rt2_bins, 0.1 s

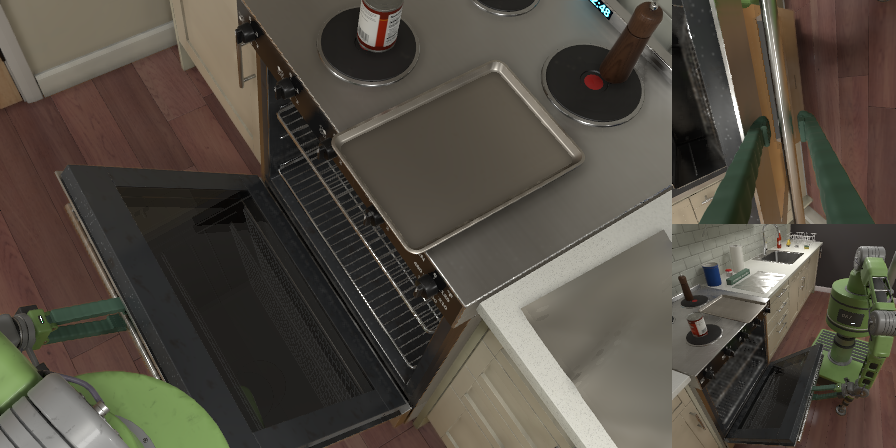R 509 -74 -17, 10 -78 -61, -8 61 -79, 46. Camera -156 -156 1498, 40 -24 -88, -41 -91 6

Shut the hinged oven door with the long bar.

0 128 127 128 128 128 128 168
